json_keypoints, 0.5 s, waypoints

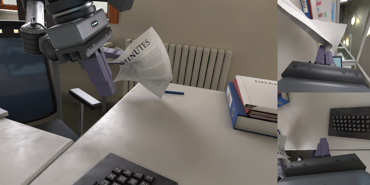R 491 -210 162, 31 20 -93, -7 -97 -24, 0. L 453 20 166, 99 -10 -3, 0 -26 96, 6. Base. Camera 608 -538 291, -16 92 -36, 98 20 7
{"right": {"points": [453.4, -234.1, 273.1, 491.6, -200.1, 164.1, 490.2, -219.5, 159.4]}, "left": {"points": [333.9, 31.8, 169.2, 453.2, 16.2, 178.3, 453.2, 23.2, 153.1]}, "base": [0.0, 0.0, 0.000]}

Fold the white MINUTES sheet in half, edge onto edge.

{"right": {"points": [453.2, -233.4, 272.7, 491.3, -199.4, 163.6, 489.9, -218.8, 158.9]}, "left": {"points": [330.9, 19.6, 150.7, 450.7, 6.3, 152.2, 449.4, 12.6, 129.4]}}
